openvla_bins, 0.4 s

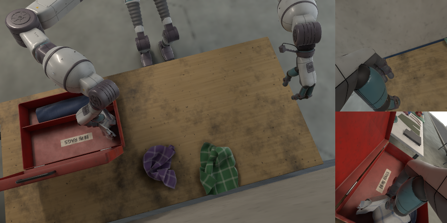R -308 47 1095, 10 27 96, -96 26 3, 0, tips 20 42 154, 30 61 154, 5 62 155. L 546 -97 1105, -8 43 90, -45 -82 35, 49, tips 21 -23 153, 30 -93 155, 6 -93 154. Base. Camera 2020, -4 -29 -96

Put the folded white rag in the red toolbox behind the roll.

126 133 144 131 142 122 0 128 128 128 128 128 128 128 128 128 128 128 128 128 128 128 106 128 128 128 128 128 128 128 128 128 128 128 128
